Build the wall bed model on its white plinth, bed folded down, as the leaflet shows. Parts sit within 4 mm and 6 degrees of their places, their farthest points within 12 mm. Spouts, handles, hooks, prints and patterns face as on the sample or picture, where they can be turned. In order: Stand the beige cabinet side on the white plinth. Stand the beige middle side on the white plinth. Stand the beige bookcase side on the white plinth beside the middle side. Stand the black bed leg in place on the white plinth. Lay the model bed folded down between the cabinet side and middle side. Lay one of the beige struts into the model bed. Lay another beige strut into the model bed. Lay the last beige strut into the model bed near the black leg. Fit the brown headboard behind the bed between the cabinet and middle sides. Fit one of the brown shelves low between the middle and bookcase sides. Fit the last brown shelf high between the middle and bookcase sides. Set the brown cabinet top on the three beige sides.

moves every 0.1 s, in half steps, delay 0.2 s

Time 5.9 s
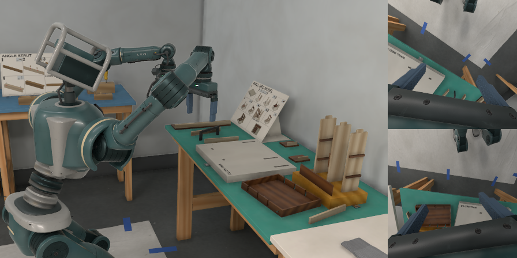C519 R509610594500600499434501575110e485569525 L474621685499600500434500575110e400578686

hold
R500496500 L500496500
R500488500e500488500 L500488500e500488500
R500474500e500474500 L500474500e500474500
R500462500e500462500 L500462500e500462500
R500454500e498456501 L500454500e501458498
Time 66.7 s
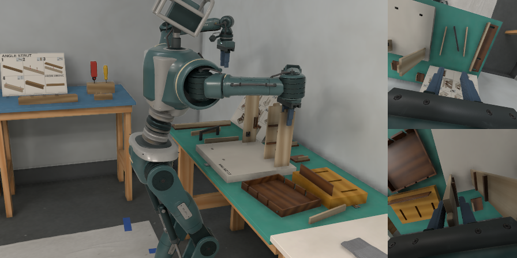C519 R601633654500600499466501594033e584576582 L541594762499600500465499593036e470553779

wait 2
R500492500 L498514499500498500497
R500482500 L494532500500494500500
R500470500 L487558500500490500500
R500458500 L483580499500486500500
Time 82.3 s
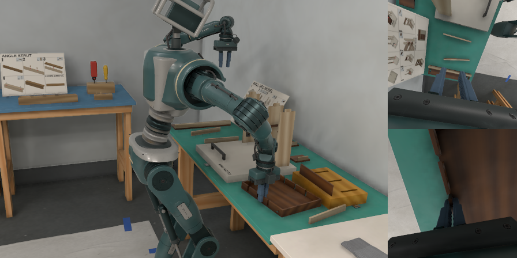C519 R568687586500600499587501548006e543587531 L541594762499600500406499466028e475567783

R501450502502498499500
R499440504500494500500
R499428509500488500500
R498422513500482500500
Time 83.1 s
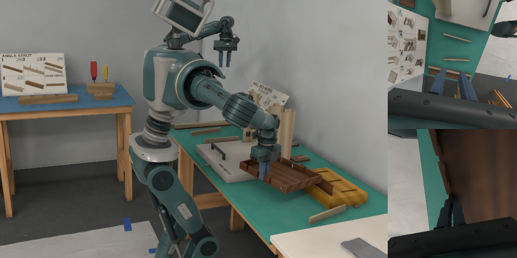C519 R568663589499600499580501559006e534583527 L541594762499600500406499466028e475567783

R498408520500472500500
R498408520500472500500
R498410520502472499500
R498408520502472499500
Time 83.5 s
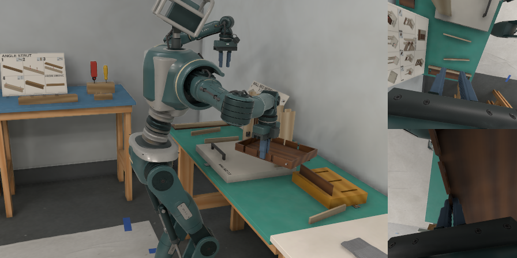C519 R568643592500600499566501575006e533582527 L541594762499600500406499466028e475567783

R498408520502472499500
R498410521500472500500
R497414524500474500500
R494422529502474499500
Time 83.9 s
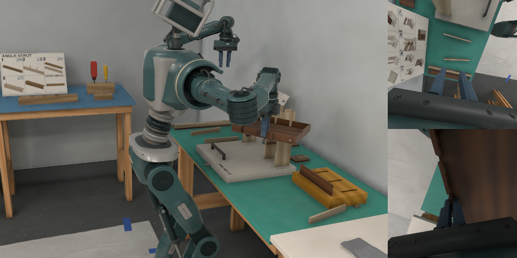C519 R567624596500600499549501587006e538581528 L541594762499600500406499466028e475567783

R489440539502474499500e550476533
R485460553500476500500e557470537
R479482569500478500500
R475498581502480499500
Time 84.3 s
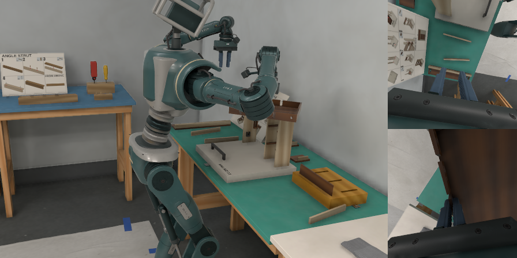C519 R566608603500600499531501595006e549578534 L541594762499600500406499466028e475567783

R472508586502480499500
R471510589502480501500
R471510589502480501500
R471512589502482501500e557478591
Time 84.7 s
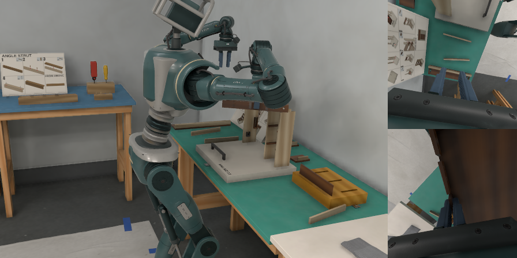C519 R560607621501600498513502599006e568570552 L541594762499600500406499466028e475567783

R470514587502482499500e550480595
R471516582502480499500e541486594
R477528574504482501500e530500585
R481544562502484501500
